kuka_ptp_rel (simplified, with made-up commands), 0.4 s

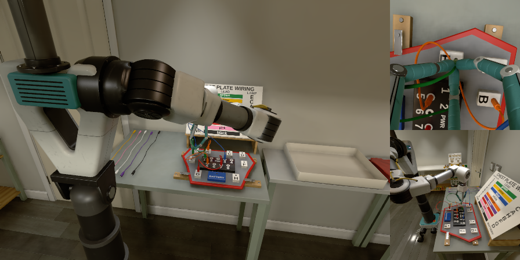R joints 49 52 -61 108 75 -86 72, 524 -229 959, -4 20 -98, 91 -39 -12, 2, tips 0 -7 200, 7 4 200, -6 2 200. Torso joints 521. Base. Camera -415 -365 1549, 88 12 -46, 14 -99 2

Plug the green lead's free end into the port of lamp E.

PTP_REL {A1 -0.50, A2 -0.33, A3 -0.31, A4 -0.54, A5 -0.59, A6 0.63, A7 -0.25}
GRIP(0.5)
